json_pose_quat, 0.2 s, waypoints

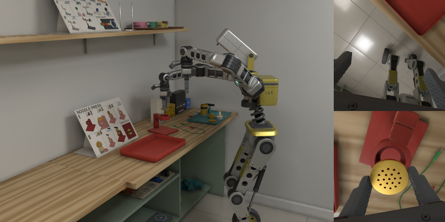R 573 -178 180, 0 0 -100, -12 -99 0, 56. L 428 232 385, 0 0 -100, 0 -100 0, 110. Base. Camera 455 2168 757, 4 -97 -25, -100 -4 -1
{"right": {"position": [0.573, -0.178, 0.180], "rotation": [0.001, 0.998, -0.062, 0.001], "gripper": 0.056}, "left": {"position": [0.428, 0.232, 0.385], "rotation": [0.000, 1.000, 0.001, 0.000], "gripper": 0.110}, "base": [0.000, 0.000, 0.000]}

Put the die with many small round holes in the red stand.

{"right": {"position": [0.575, -0.180, 0.172], "rotation": [0.002, 0.998, -0.063, 0.001], "gripper": 0.045}, "left": {"position": [0.428, 0.232, 0.386]}}
